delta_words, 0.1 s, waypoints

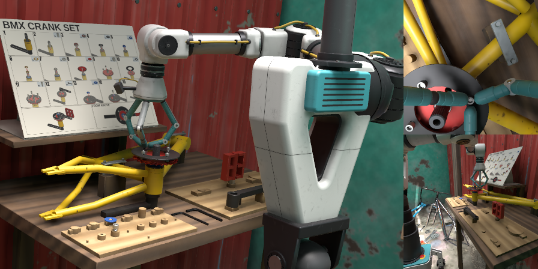R -102 405 1511, 0 100 0, 18 0 98, 10, tips 0 -10 166, 11 6 167, -10 5 168. Base. Camera 531, 2 22 98, 99 -11 0

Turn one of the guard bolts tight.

R up 2 ccw 56 open 1t500498501i500500500m500500500 B500500500
